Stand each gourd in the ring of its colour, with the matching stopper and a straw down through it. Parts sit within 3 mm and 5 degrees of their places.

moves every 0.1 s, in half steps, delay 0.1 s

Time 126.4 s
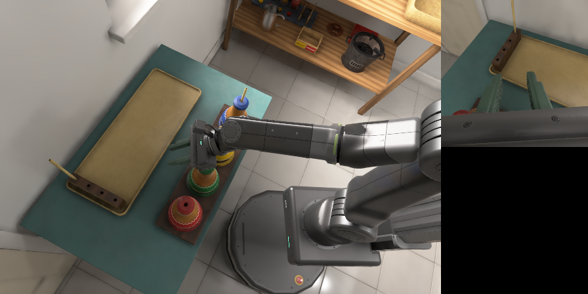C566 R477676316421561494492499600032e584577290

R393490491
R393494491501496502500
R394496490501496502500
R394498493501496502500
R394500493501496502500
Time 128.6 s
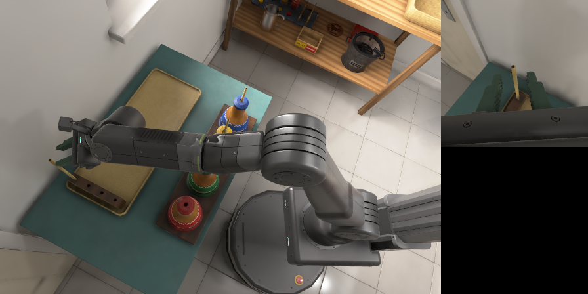C566 R413678313421560488483497599032e540601293

R474530494
R463542492
R463542492
R471534494
R482522496
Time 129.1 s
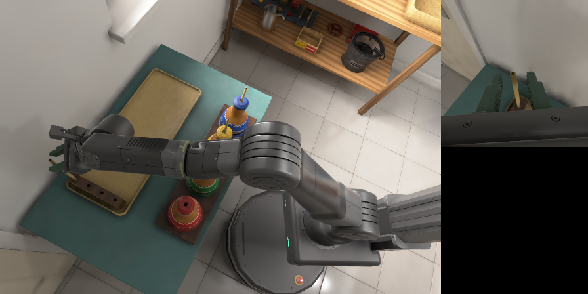C566 R404689311421561488483497599032e531610293

R493508497
R499500498
hold
hold
R502500499500500500474
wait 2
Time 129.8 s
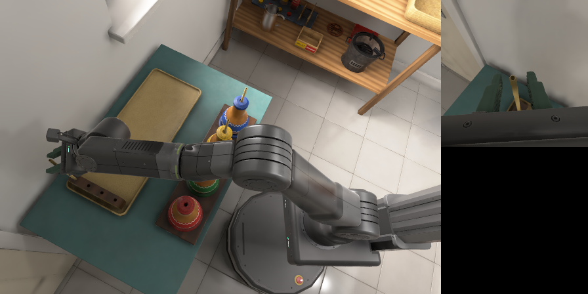C566 R403690311421561488483497599032e529612293

hold
hold
hold
hold
R504496499500500500497
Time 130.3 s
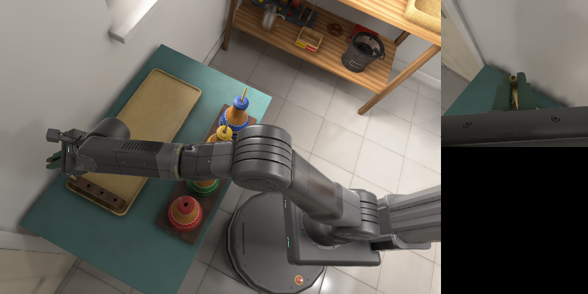C566 R403690311421561488483497599007e529612293

R504486499
R502468499
R502448499
R502436499
R502438499
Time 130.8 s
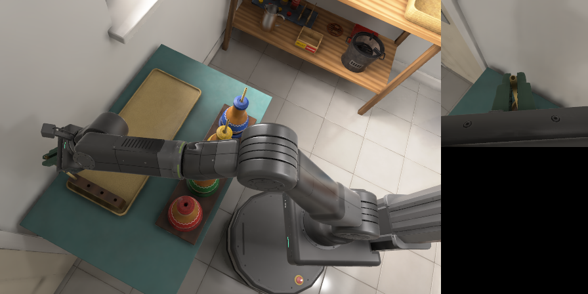C566 R403678311421561488483497599007e532609292

R504454499
R518468497
R537472493
R561470488
R582466483
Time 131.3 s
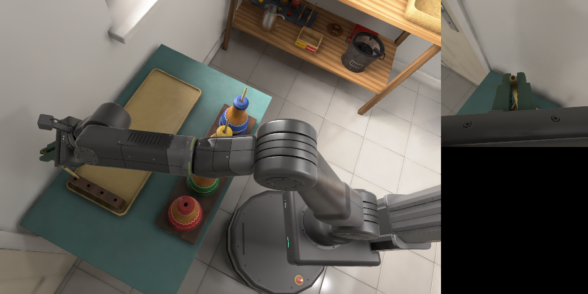C566 R410671310421561488483497599007e540600291

R595462481498498501500
R600462482
R599460483499496498500
R596456483499494498500
R595452481499494498500
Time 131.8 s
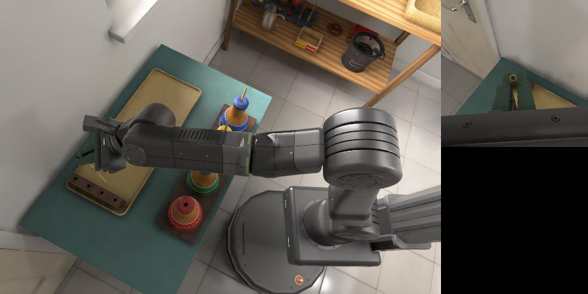C566 R436660305421560486481498598007e564584288

R593452475498494497500
R594454470
R595458468499496498500
R597462470
R598466472499496498500
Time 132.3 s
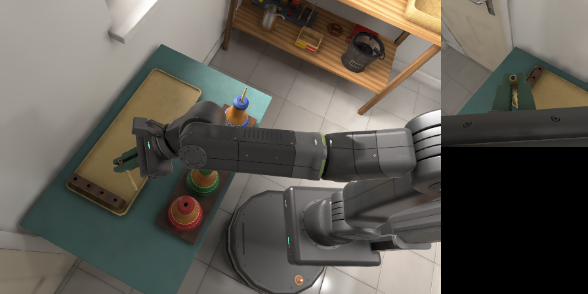C566 R462648297422561482477500597007e590575284

R598468472
R597470470
R591474472
R580480477500498500500
R562490483
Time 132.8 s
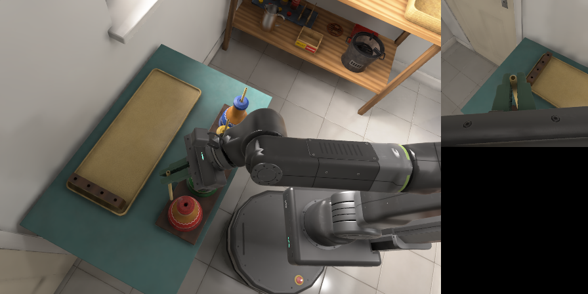C566 R487641290423561481475500597007e618573281

R541500488
R521504492
hold
R500500500
hold
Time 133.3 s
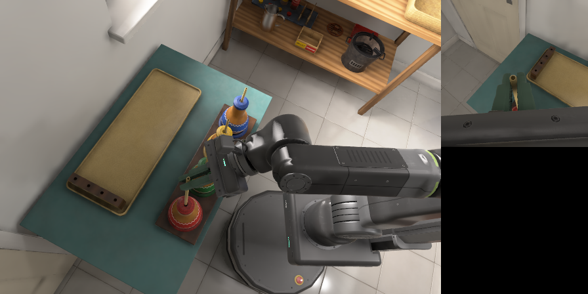C566 R493641288423561480475500597007e624573281

hold
hold
hold
R499500498
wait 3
R500502500
R500506500
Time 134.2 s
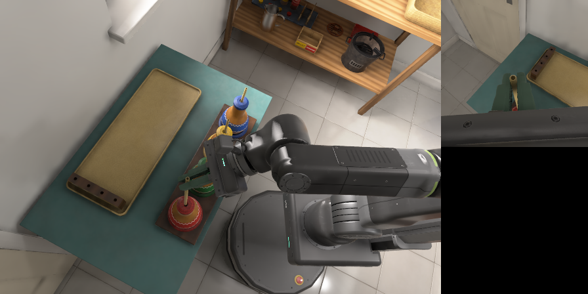C566 R493641288423561480475500597007e623573281

R501510502
R501510502
R500510500
R500512500
R500512500
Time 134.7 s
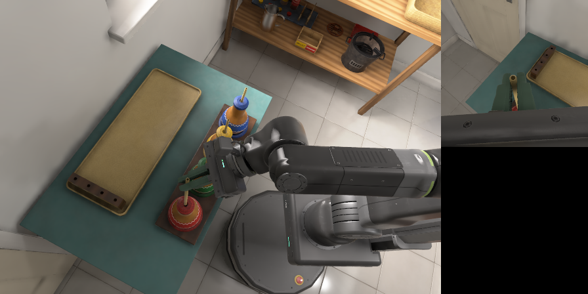C566 R493644288423561480475500597007e622573281

R500512500
R502508499
R502504499
hold
hold
R500518500
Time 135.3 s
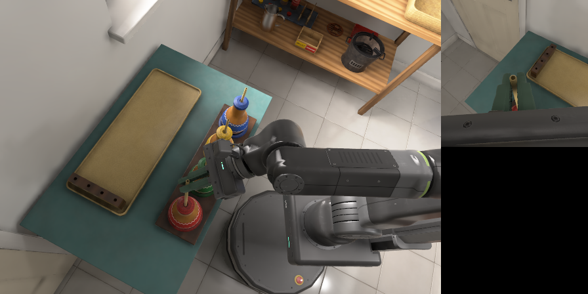C566 R493646288423561480475500597007e622573281

R500538500
R498562501
R500578500
R500586500
R500588500
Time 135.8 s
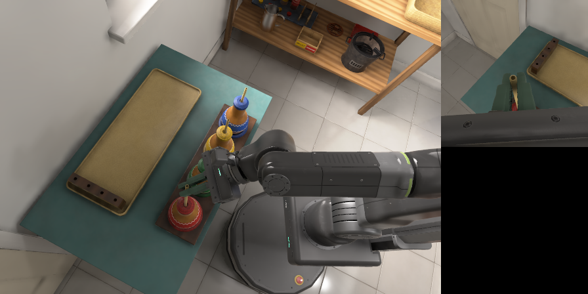C566 R493664288423561480475500597007e612573282

R500582500
R500574500
R502562499
R502548499
R503534500
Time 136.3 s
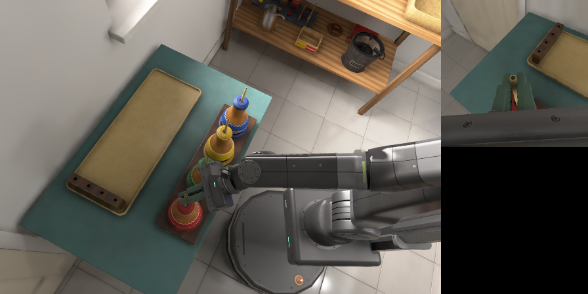C566 R493682288423561480475500597007e596574284

R503522500
R502510499
hold
hold
hold
R500498500500500500537
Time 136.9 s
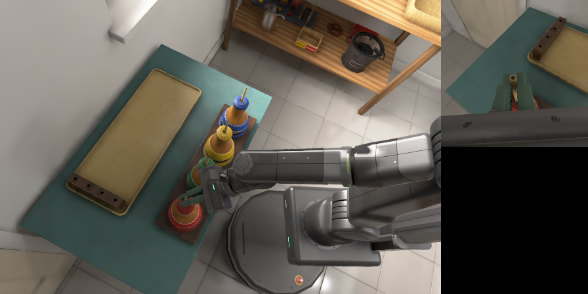C566 R493685288423561480475500597007e593574285

hold
hold
hold
hold
hold
